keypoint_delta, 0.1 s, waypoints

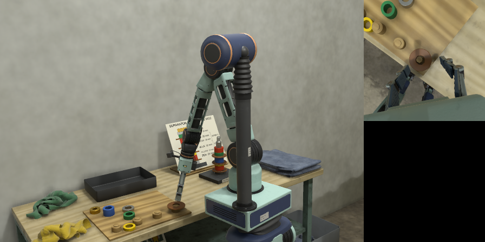R -47 722 1701, -24 97 2, 8 0 100, 95. Base. Camera 1674, -1 22 98, 100 5 0

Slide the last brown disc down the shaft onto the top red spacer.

R490512488506499496494501496 B500500500
